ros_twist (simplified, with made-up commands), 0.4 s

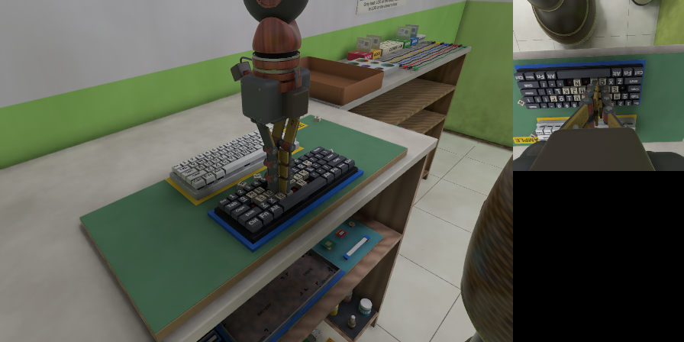R 393 349 68, 0 0 -100, -17 98 0, 0. Camera 45 595 364, 72 -43 -54, -53 -85 -3

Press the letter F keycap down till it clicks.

twist: {linear: {x: -0.003, y: -0.001, z: -0.026}, angular: {x: 0.00, y: 0.00, z: 0.00}}
gripper: {position: 0.000}
